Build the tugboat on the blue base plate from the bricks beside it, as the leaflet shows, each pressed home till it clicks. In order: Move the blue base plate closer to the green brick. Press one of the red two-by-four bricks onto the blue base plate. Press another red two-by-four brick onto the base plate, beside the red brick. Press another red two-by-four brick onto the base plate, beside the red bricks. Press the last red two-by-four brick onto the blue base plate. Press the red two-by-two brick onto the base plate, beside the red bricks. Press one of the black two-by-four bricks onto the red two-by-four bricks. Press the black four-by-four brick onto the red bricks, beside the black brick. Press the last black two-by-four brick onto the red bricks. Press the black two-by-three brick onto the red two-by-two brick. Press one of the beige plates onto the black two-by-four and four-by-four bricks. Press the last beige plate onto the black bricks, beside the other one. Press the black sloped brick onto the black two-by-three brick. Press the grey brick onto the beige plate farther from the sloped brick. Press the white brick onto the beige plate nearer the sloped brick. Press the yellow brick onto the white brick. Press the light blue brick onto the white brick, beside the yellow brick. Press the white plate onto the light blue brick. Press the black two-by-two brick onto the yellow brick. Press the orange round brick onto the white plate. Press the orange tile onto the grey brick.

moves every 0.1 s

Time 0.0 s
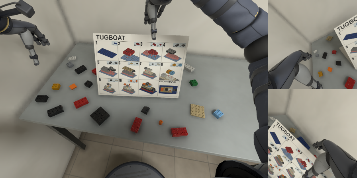C553 R515560367500600500487500599096t515488623i521606624m504606625r487607622l472604602e586548317 L413571346500600500514500401096t515512623i521394624m504394625r487393622l472396602e373565268

hold
R500498500 L500498500
R500492500e500492500 L500492500e500492500
R500484500e500484500 L500484500e500484500
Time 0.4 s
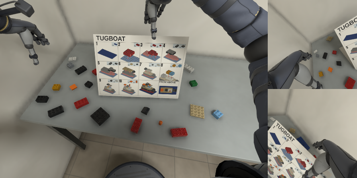C553 R515559367500600500487500599096t515488623i521606624m504606625r487607622l472604602e586549317 L413571346500600500514500401096t515512623i521394624m504394625r487393622l472396602e373566268

R500478499e500479500 L500478499e500479500
R500474499e499477500 L501474499e501477502
R500475500e499477500 L501475500e501477502
R500479500e500479500 L500479500e500479500
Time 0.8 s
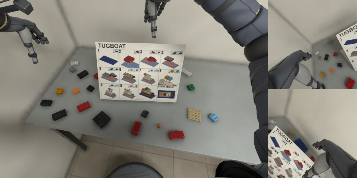C553 R515558367500600500487500599096t515488623i521606624m504606625r487607622l472604602e585548318 L413569346500600500514500401096t515512623i521394624m504394625r487393622l472396602e373565269

R500480500e500480500 L499480500e500480500
R501481500e500481500 L500480500e500481500
R500481500e501480500 L500480500e500480500
R500480500e501479500 L500481500e500480499
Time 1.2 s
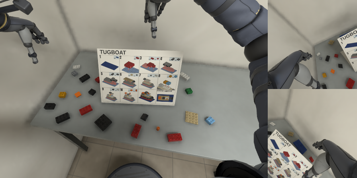C553 R515558367500600500487500599096t515488623i521606624m504606625r487607622l472604602e585548318 L413569346500600500514500401096t515512623i521394624m504394625r487393622l472396602e373565269

R500480499e501479500 L500481500e500479499
R500483499e501482500 L500483499e499480498
R500490500e501488500 L500489499e499487498
Le499495498
